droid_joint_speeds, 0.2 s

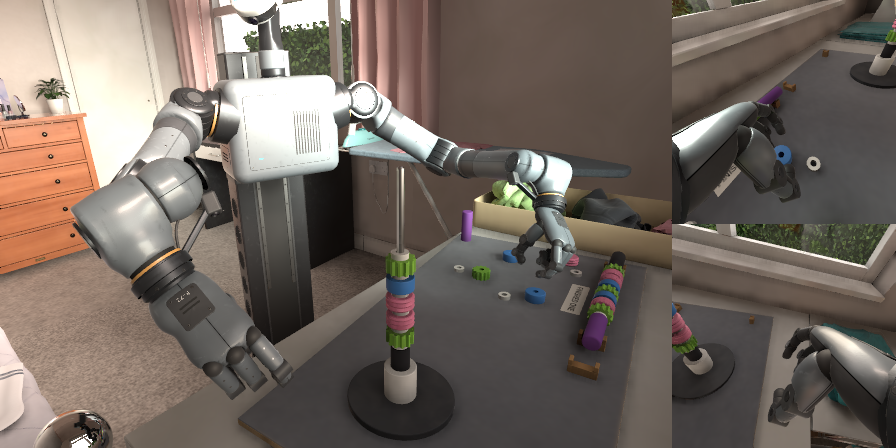R joints 54 39 -18 58 69 -74 7, 738 -278 172, -16 39 -91, 98 18 -9, 30, tips 17 14 108, 27 78 109, 6 44 74, -13 40 67. L joints 16 52 -9 93 75 -65 12, 594 331 73, -15 -44 -89, -98 15 10, 30, tips 17 -14 108, 27 -78 109, 6 -44 75, -13 -40 67. Torso joints 610. Base. Camera 1146 -368 489, -85 40 -34, 44 89 -5

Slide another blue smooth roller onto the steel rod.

[0.00, 0.00, 0.00, 0.01, 0.00, 0.00, 0.00, 0.69, 0.000, 0.000, 0.000, 0.000, 0.000, 0.000, 0.000, 0.000, 0.000, 0.000, 0.000, 0.000, -0.10, 0.03, 0.08, -0.09, 0.10, 0.02, -0.19, 0.69, 0.000, 0.000, 0.000, 0.000, 0.000, 0.000, 0.000, 0.000, 0.000, 0.000, 0.000, 0.000, 0.000, 0.000, 0.000, 0.00]
